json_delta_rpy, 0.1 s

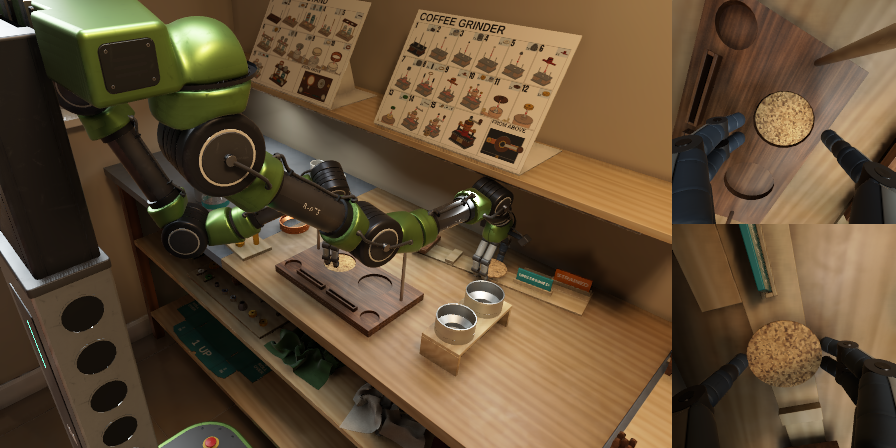R 775 -316 845, 0 1 -100, -100 -4 0, 77, tips 0 -47 146, 12 46 147, -12 46 147. L 504 -44 881, -1 2 -100, 92 39 0, 83, tips 0 50 146, 12 -50 147, -12 -51 147. Base. Camera -250 -837 1623, 58 62 -52, 73 -68 0

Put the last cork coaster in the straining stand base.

{"right": {"grip": 0.48, "thumb": {"thumb_x": 0.0, "thumb_y": 1.3, "thumb_z": 0.0}}, "left": {"grip": 0.61}}
